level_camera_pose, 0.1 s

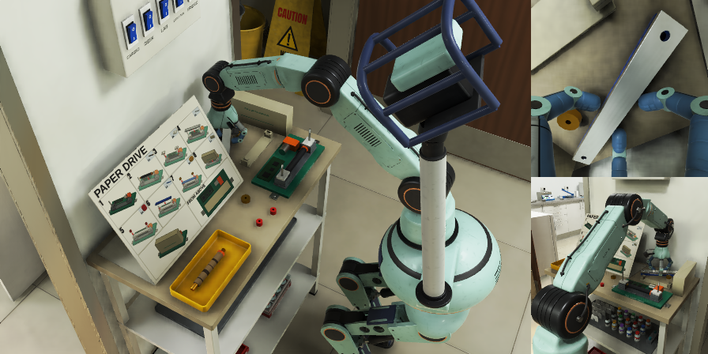R -136 1263 1353, -1 100 0, -100 -1 1, 47, tips 0 -32 132, 28 16 132, -27 16 132. Base. Camera 1272, 0 72 69, 100 0 0
R466816588499600500400499501047t500500500i500500500m500500500 B500500500

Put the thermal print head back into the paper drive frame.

R466816588499600500400499501042t500505500i495497500m505497500
